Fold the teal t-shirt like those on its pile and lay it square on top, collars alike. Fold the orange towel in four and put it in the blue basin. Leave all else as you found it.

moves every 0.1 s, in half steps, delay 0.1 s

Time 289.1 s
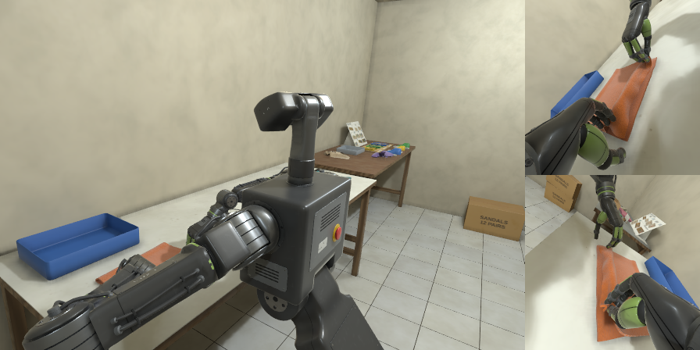C516 R450647506491599493422489438000t513547622i523557626m503557626r487549622l473551609e536590564 L423650452492597521534523409049t515485624i521421625m504421625r487420622l472418609e434592344

R491460505498504504500 L491468507
R487450507498506504500 L489460509
R485448508498506504500 L487456509
R483448508498506504500 L483454510
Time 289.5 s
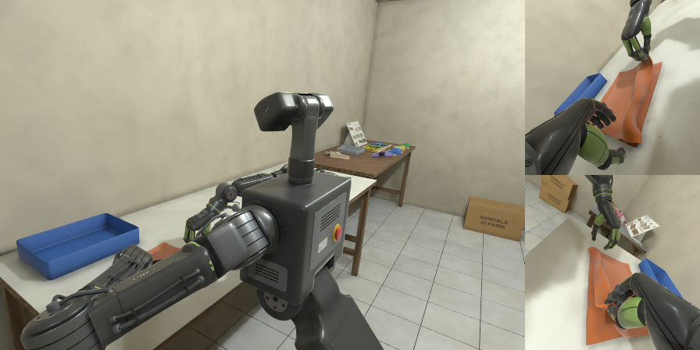C516 R448640507489599492421487441000t513547622i523557626m503557626r487549622l473551609e536588565 L421644453492597521534523409049t515485624i521421625m504421625r487420622l472418609e434590345

R481448510498506504500 L481456512
R479450510496506504500 L481458512
R479452510495506506500 L481460512
R477452512497508508500 L479460512502500502500
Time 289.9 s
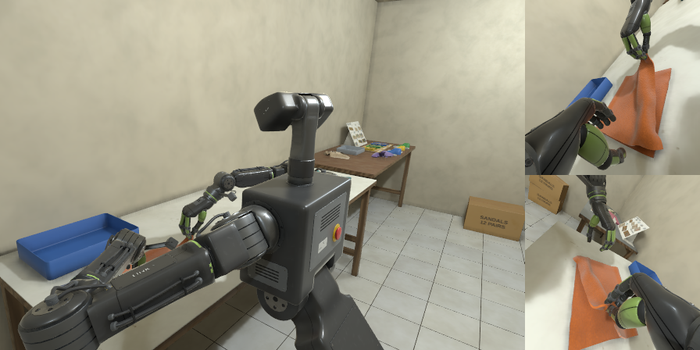C516 R444629509487599491418484445000t513547622i523557626m503557626r487549622l473551609e535585565 L416635456492597521534523409049t515485624i521421625m504421625r487420622l472418609e432588347

R474450513497510508500e490480499 L477458512
R472450515497510508500e490480499 L476456514504498500500
R470452517495510506500e490484499 L474458513504498500500
R468454519495510508500e484486496 L472462513
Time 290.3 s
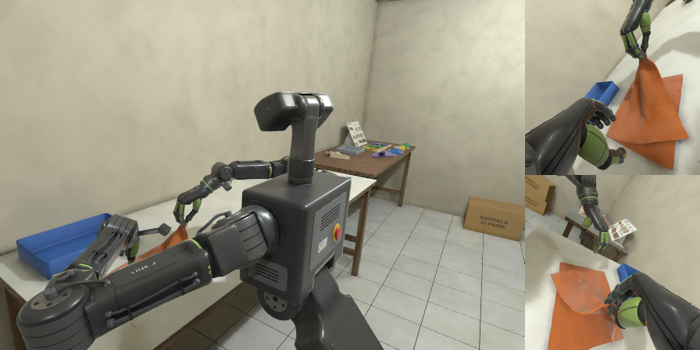C516 R437619512481598489416478451000t513547622i523557626m503557626r487549622l473551609e533581565 L411626458492597523535524409049t515485624i521421625m504421625r487420622l472418609e429587349

R466458518497508508500 L470464515502500502500e486494515
R466462518497508508500 L468468517504498502500e486492519
R464468518497510508500 L468472517
R462474520497510508500 L468480515504500502500
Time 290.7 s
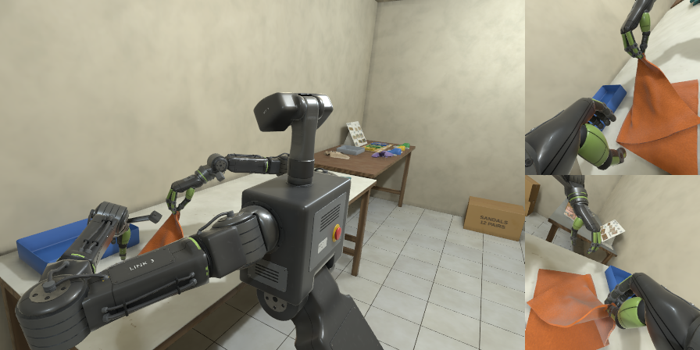C516 R429610516475596488414473457000t513547622i523557626m503557626r487549622l473551609e530578564 L403619462491596525535526410049t515485624i521421625m504421625r487420622l472418609e427586353

R461480522497510508500 L468486517504498502500
R461484522497510508500 L466490518504498502500
R459486524497508508500 L464492518504498502500
R455488523497508508500 L460492520504498502500
